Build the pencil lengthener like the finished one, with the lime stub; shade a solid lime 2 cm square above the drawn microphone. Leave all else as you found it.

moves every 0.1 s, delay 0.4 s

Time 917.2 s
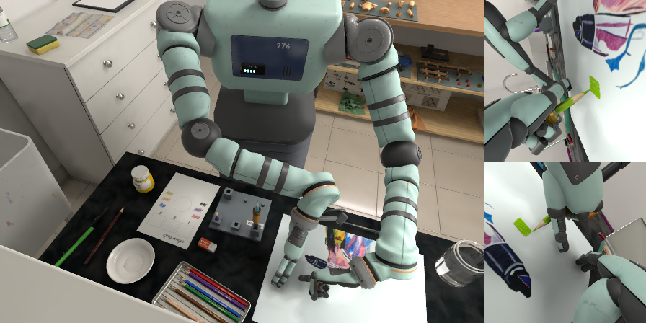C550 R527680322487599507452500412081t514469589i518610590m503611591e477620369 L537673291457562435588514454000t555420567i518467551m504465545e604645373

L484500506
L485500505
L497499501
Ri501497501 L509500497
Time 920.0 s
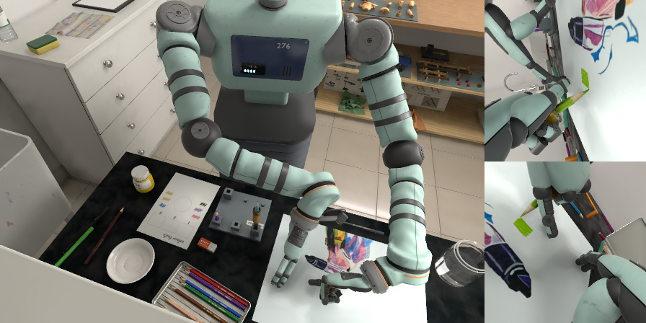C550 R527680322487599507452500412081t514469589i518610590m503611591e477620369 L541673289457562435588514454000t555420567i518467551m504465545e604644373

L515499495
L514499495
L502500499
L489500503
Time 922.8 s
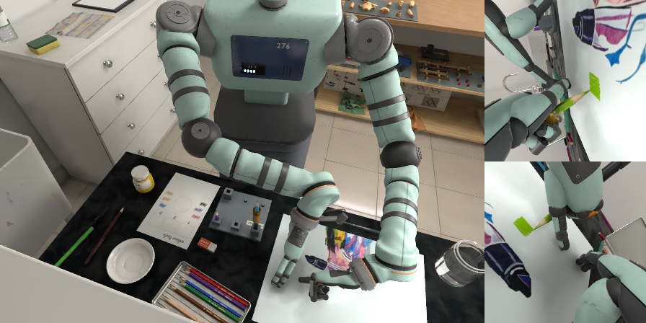C550 R527680322486599507452500412081t514469588i518610589m504611591e477621369 L536673290457562435588514455000t555420567i518467551m504465545e603645373

L491500503
hold
hold
hold
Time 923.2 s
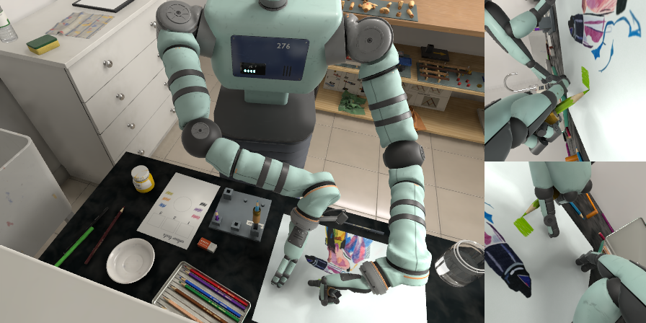C550 R527680321486599507452500412081t513469589i518610590m503611591e477621369 L540673288456562435588514454000t555420567i518467551m504465545e604644372

R499497501 L499497500
R498490502 L499496500
R496479502500499498500t501501502m500499500 L500494500
R493469504500498496500t498498499i500501499m500502498 L500492502
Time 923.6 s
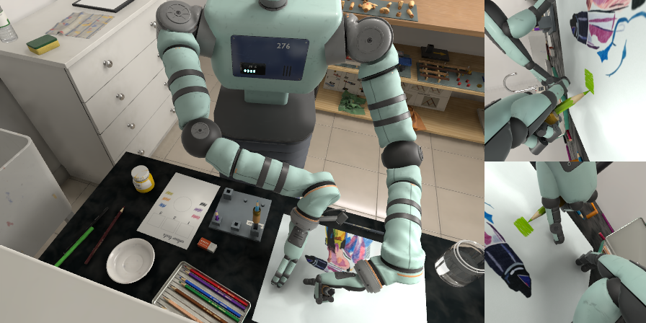C550 R527680322487599507452500412081t514469589i518610590m503611591e477621369 L538673289457562435588514454000t555420567i518467551m504465545e603644372

R488465507500496493500t497498498 L499489503
R484463508499493490500t497498498 L498487504501499500500
R482461509499492488500i500501499 L495482511505499502500i500499498
R481460509499492487500 L492478521510498504500
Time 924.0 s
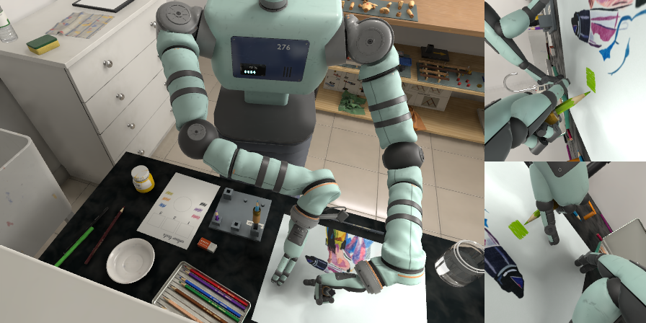C550 R527676321488599508453501412081t516471591i518608591m503608593e474619367 L538672288456562435588514454000t555420567i518467551m504465544e603644372

R482460509499492488500 L488477533516497505500i500499499m500499500
R482461508499492488500 L485478541521497506500
R481461508500492488500 L484479544523497507500
R480463509500492487500 L485480543523497508500
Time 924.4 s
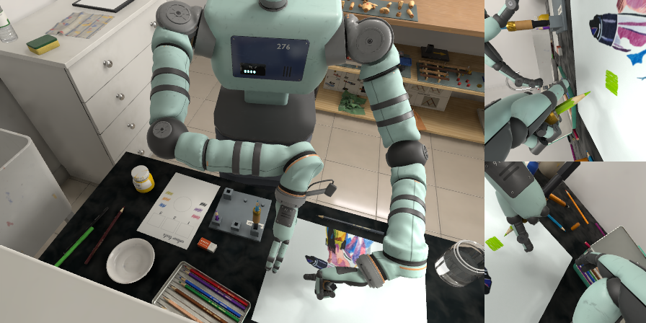C550 R521661324501600505461505408081t513469589i518610590m503610591e457615365 L538667291457563436588516456000t555420567i518467551m504465544e606643373

R477473511499492487500 L484480544523497508500i501498497m500497499e515493506
R473486512499492488500 L483479545524496507500
R466500515499491488500 L484480545524496507500
R461510517499491487500 L484481543523497508500
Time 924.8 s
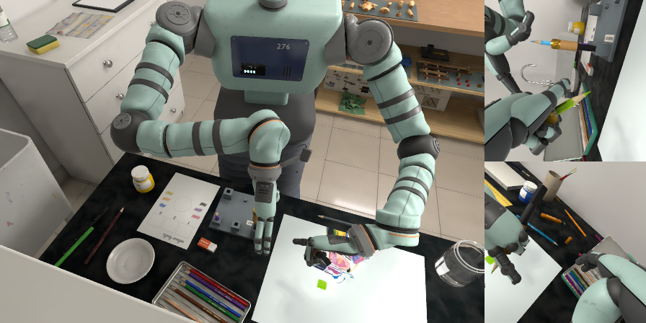C550 R514644328519598504474509404081t513469589i518610590m503610591e440611366 L532658308454576454588534468000t555420567i518468551m504466545e614641376

R461513518499492487500 L483481544523497508500
R463514517499492488500 L484481545523497507500
R462514517499492488500 L485480544523497508500
R461515518499492487500 L485482543523497508500
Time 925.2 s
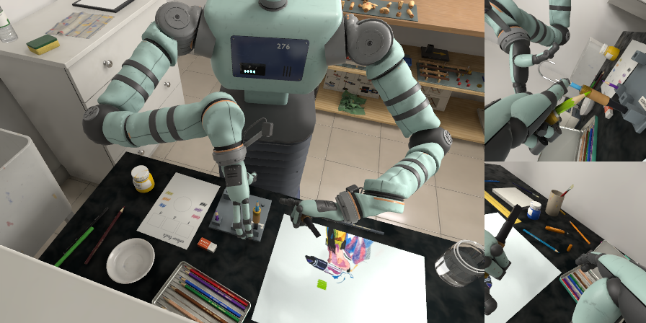C550 R503637333537593506489510401081t513469589i518610590m503610591e421615377 L526650327448583479586550489000t555420567i519467551m504465544e621638379

R462515518499491487500 L485483541523497507500
R463514517499491488500e480500551 L483484538524497507500e496508504
R463514517499492488500 L482490527526498507500e489512501
R463515516499492488500 L481496517527500506500e485513498
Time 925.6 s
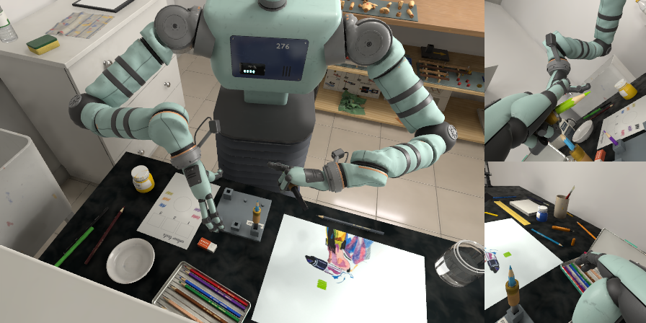C550 R485644342555583510505508400081t513469589i518610590m503610591e399624408 L518641350439579507579559516000t555420567i519467551m504465544e626636383

R468513514499493489500 L481499509527501505500
R476509511499494491500 L481501506526501505500i500499498m500498500
R487504507 L480502506526501505500
L480502506527501505500
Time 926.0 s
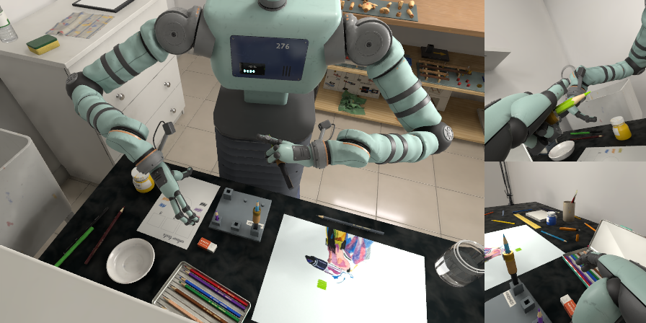C550 R468650350568571516519504402081t513469589i518610590m503610591e392623429 L511636365432566532573555541000t555420567i519467551m504465544e622641383

L481502506526500505500
L482503506525500505500
L481503506526501505500
L480502507527501505500
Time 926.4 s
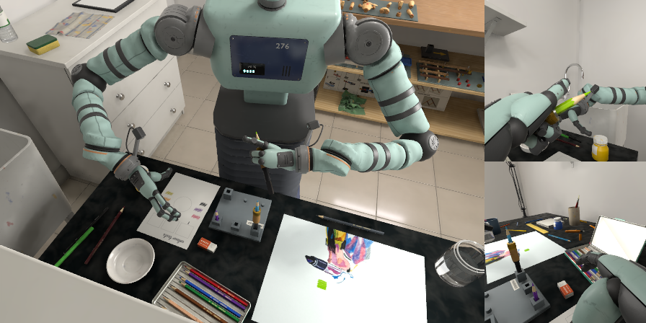C550 R460653354574564519525500403081t513469589i518610590m503610591e392625436 L503636368429546554571542557000t555420567i519467551m504465544e616644382

L480502507527500505500
L481503507525500505500
L483504507522501505500
L486506507519501504500
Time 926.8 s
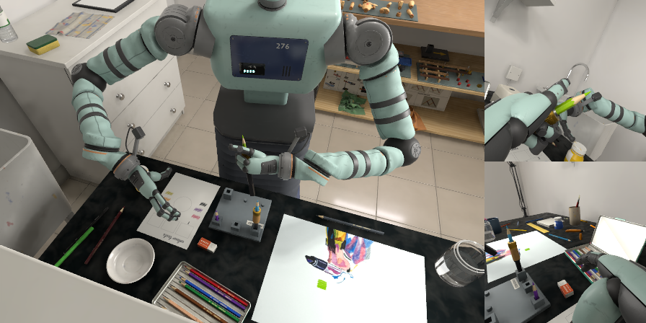C550 R460653354574564520525501403081t513469589i518610590m503610591e392625436 L494636371428516568570520569000t555420567i519468551m504465544e608650384

L492509505512500502500
L497512502505499501500
L500512501502499500500
L502510501
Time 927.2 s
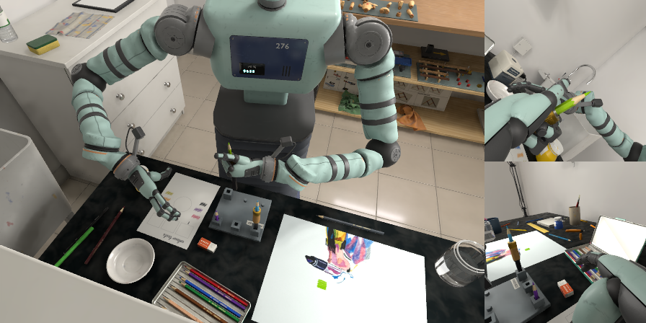C550 R460653354574564520525501403081t513469589i518610590m503610591e392625436 L484637374429481568570495571000t555420567i519468551m504465544e597658390

L502506501
L501501501
hold
hold
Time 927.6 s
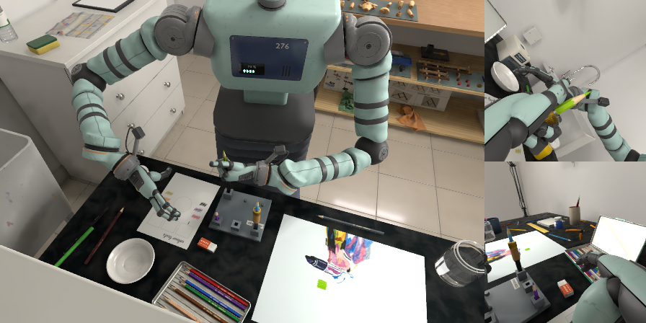C550 R460653354574564520525501403081t513469589i518610590m503610591e392625436 L483642375429475566570489571000t555420567i519468551m504465544e595660394

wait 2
R502499501 L502499500
R503499500
L502499501
hold
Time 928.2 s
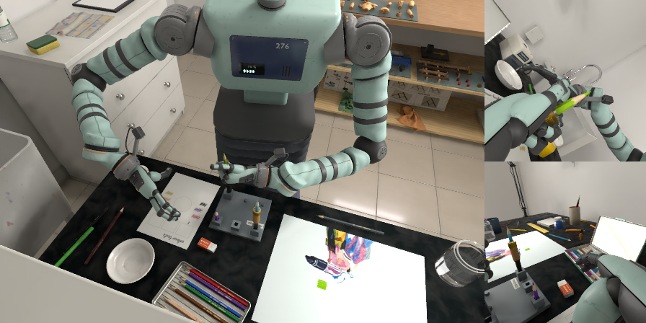C550 R460653354574564520525501403081t513469589i518610590m503610591e392625436 L483644375429475566570489571000t555420567i519468551m504465544e595661396

hold
L501499501500500502500
L501499501501500504500
L501499501502500504500
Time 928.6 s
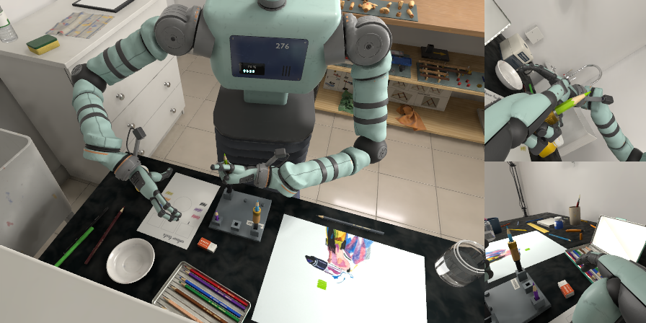C550 R460654354574564520525501403081t513469589i518610590m503610591e392625435 L483644375429475566570489571000t555420567i519468551m504465544e595661396

L502499502501500503500
L502499502500500502500
L501499501
hold
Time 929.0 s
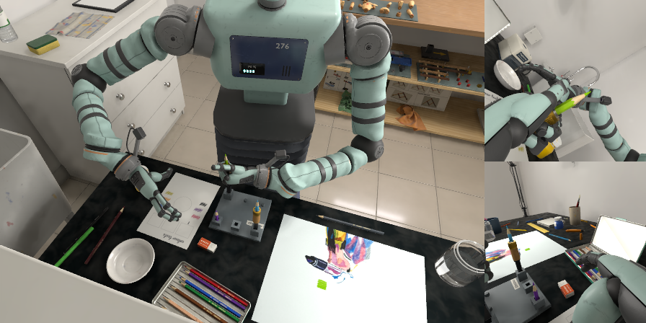C550 R460654354574564520525501403081t513469589i518610590m503610591e392625435 L483644375430472566570491571000t555420567i519468551m504465544e594662398

hold
hold
L500499502
hold
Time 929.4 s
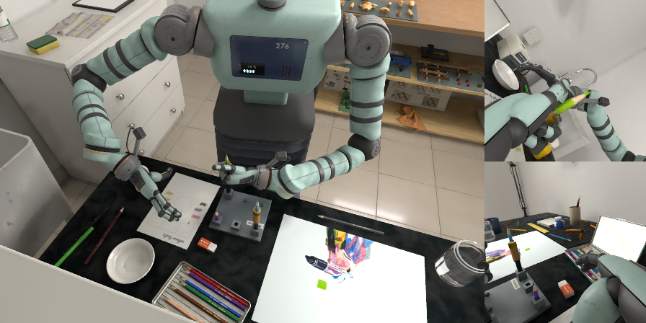C550 R460654354574564520525501403081t513469589i518610590m503610591e392625435 L483644375431470565570492571000t555420567i519468551m504465544e593663401

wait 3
L500499501
L500501501
L501501501
L501501501
L501501501
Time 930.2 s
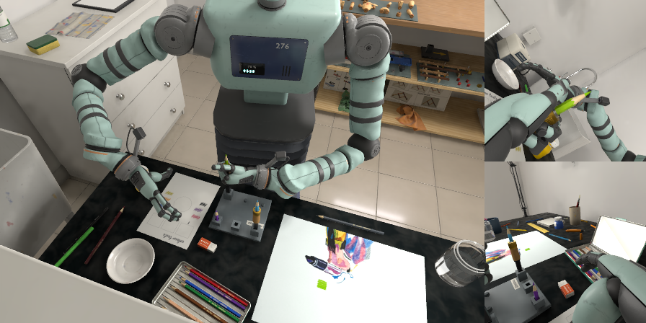C550 R460654354574564520525501403081t513469589i518610590m503610591e392625435 L483644375431470565570492571000t555420567i519468551m504465544e593663401

hold
hold
hold
L501503501
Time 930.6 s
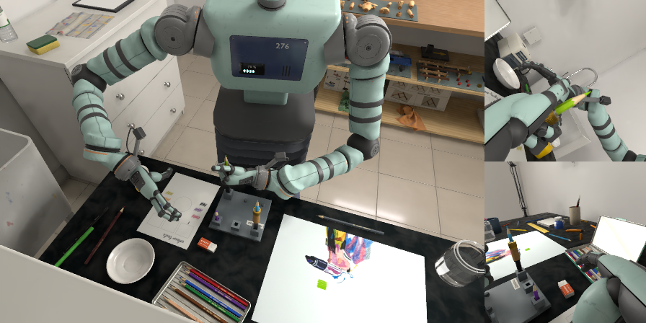C550 R460654354574564520525501403081t513469589i518610590m503610591e392625435 L483646376431470565570492571000t555420567i519468551m504465544e592663401

L501508501
L501510501
L501509501i500499498m500499499
Li500498509m500501510
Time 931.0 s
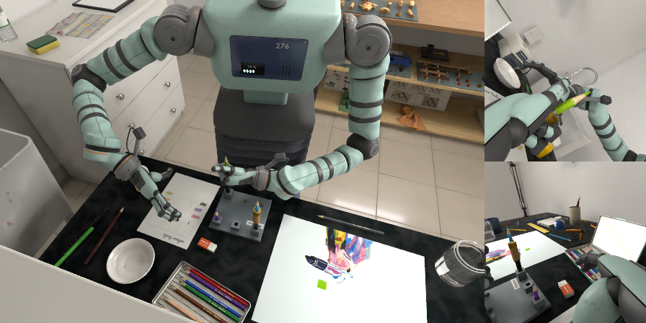C550 R460654354574564520525501403081t513469589i518610590m503610591e392625435 L483646376431470565570492571000t555420567i519468551m504465544e592663401

L501500501i500487527m500493532
Li501471534m500469546
Li501467527m499465538
Li501474513m500470519
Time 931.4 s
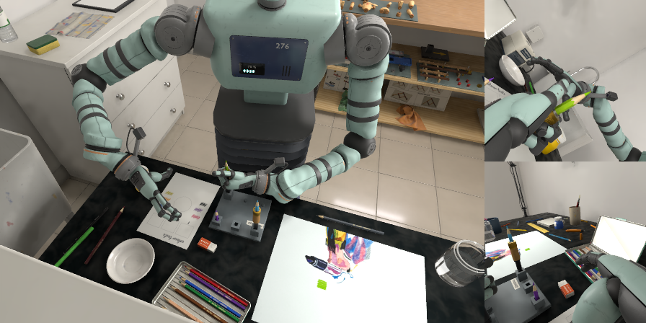C550 R460654354574564520525501403081t513469589i518610590m503610591e392625435 L483651376431470565570492571000t555420567i519468551m504466544e591664404

Lm500484505
hold
L501498500i500499500
L502498496m500499500
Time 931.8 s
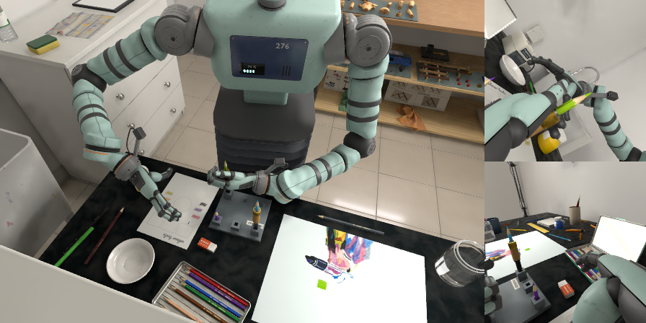C550 R460654354574564520525501403081t513469589i518610590m503610591e392625435 L483651376431470565570492571000t554420567i519437587m504436592e591664404

L503497492
L508494488
L515492487
L522490487
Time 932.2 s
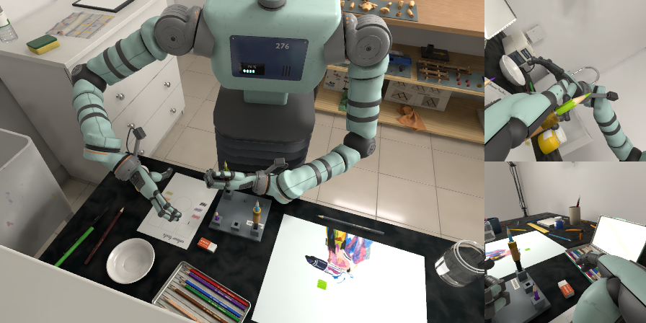C550 R460654354574564520525501403081t513469589i518610590m503610591e392625435 L483651375431470565570492571000t554420567i519432588m504430594e591664404

R501498501499500500500 L526487489499500499500
L523484491497500497500
L517481493494501494500
L513478494492501491500
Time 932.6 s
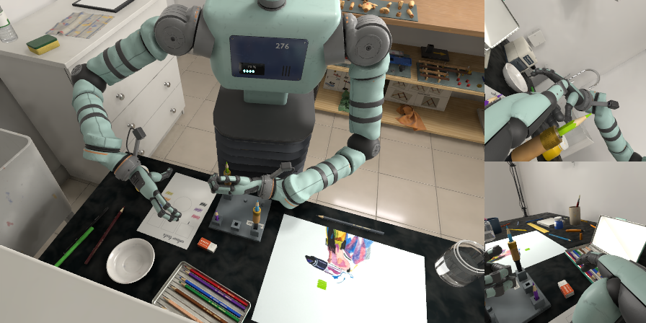C550 R460654354574564520525501403081t513469589i518610590m503610591e392625435 L489648369431470565570492571000t554420567i519432588m504429594e595662400

L511477494490500489500
L509478495490500490500
L507481497492500492500
L504489499496500495500
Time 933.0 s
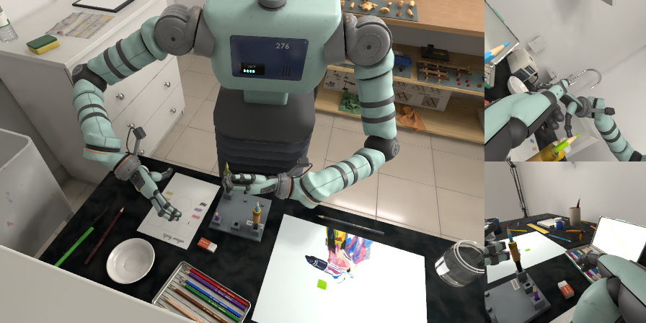C550 R460653354574564519525500403081t513469589i518610590m503610591e393625435 L496642365429479567570492571000t554420567i519432588m504429594e603658395

hold
hold
hold
hold
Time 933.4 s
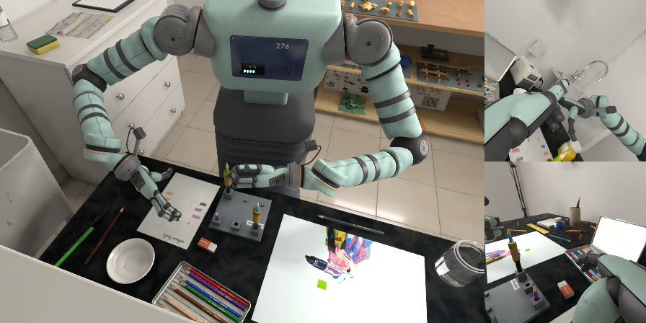C550 R460654354574564519525500403081t513469589i518610590m503610591e393625435 L499634363427498569569491572000t554420567i519432588m504429594e612646382

L509493500
L518487499
L527483498
L531481498
L528482498
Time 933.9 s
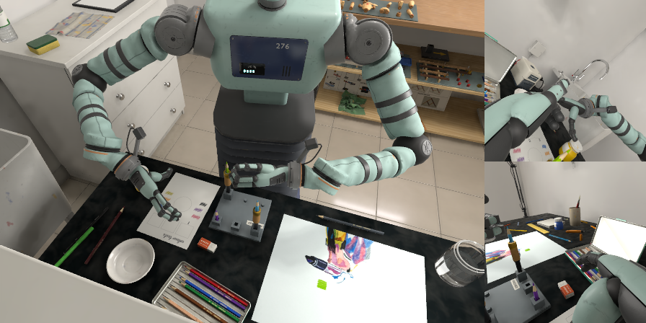C550 R460654354574564519525500403081t513469589i518610590m503610591e393625436 L500634363427499569569491572000t554420567i519432588m504429594e613645380

L521485499
L511491500
hold
L501499501
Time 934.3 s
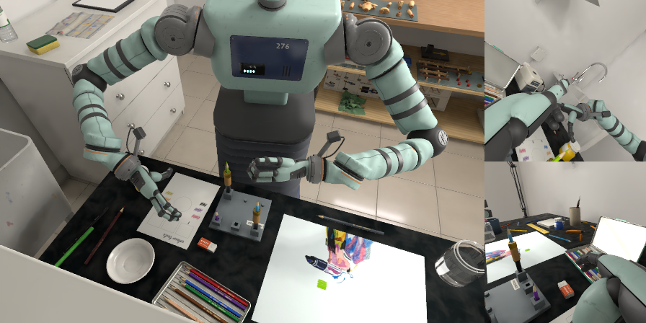C550 R460653354574564519525500403081t513469589i518610590m503610591e393625436 L511627361427499569568491572000t554420567i519432588m504429594e622640382

hold
hold
hold
hold
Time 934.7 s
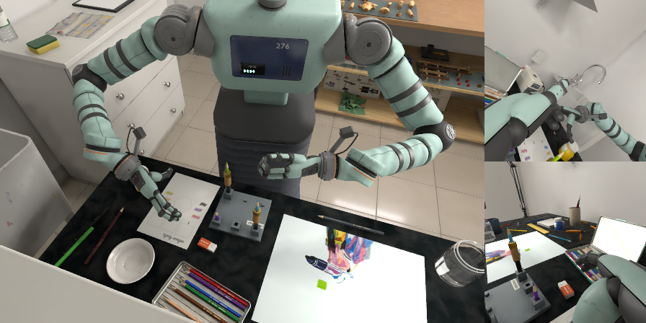C550 R460654354574564519525500403081t513469589i518610590m503610591e393625436 L515624361427499569569491572000t554420567i519432588m504429594e626638384

hold
hold
hold
hold
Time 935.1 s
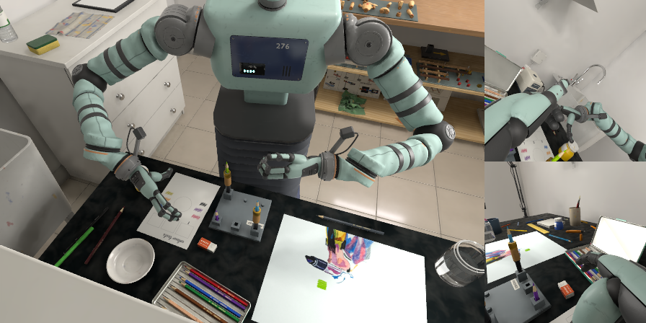C550 R460653354574564519525500403081t513469589i518610590m503610591e393625435 L515624361427499569569491572000t554420567i519432588m504429594e626638384

hold
hold
hold
hold
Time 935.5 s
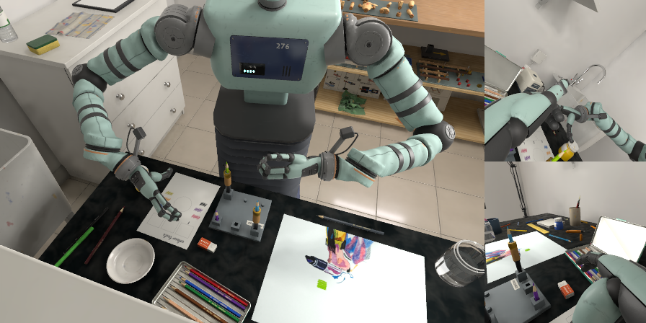C550 R460654354574564519525500403081t513469589i518610590m503610591e393625435 L515624361427499569569491572000t554420567i519432588m504429594e626638384

done
